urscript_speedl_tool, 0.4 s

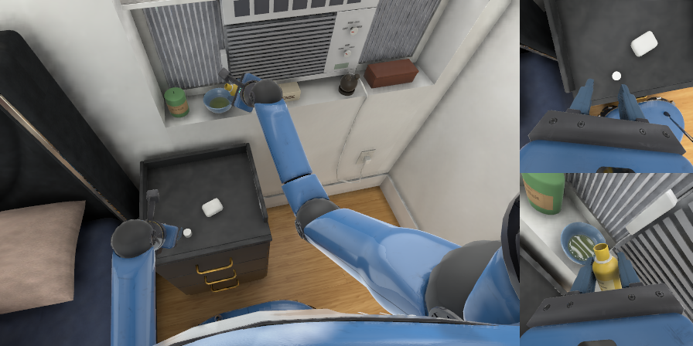R -74 590 676, -40 57 72, 36 -63 69, 40. L -246 719 272, -3 91 42, 98 10 -15, 46. Camera 1403, 0 84 54, 100 0 0

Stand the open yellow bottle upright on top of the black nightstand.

speedl(in_tool([-0.009, -0.143, -0.138, 0.18, 0.46, 0.49]), a=5) # right
rq_move(171) # right
speedl(in_tool([0.000, 0.000, 0.000, 0.00, 0.00, 0.00]), a=5) # left
rq_move(131) # left
